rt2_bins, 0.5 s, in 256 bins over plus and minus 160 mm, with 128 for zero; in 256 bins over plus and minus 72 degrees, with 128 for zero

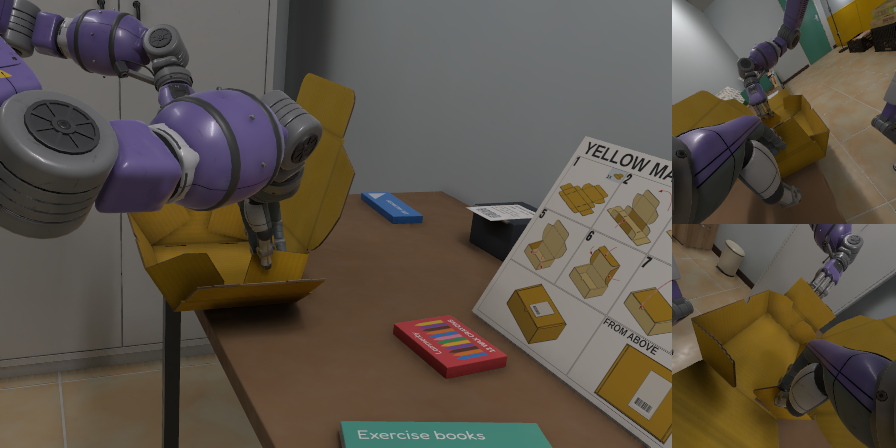R 496 -131 829, 17 0 -98, -1 100 0, 0, tips 15 39 124, 21 50 126, 3 51 123, -13 51 121. L 432 187 880, 2 -15 -99, -10 98 -16, 61, tips 15 -15 125, 21 -93 127, 4 -90 125, -13 -94 122. Base. Camera 233 -993 1172, 37 88 -31, 93 -36 8

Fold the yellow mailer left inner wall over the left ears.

0 118 128 117 129 107 126 255 128 128 128 128 127 127 128 130 129 128 128 128 136 105 129 138 129 121 72 127 147 128 128 127 126 128 125 128 128 132 128 128 128 128
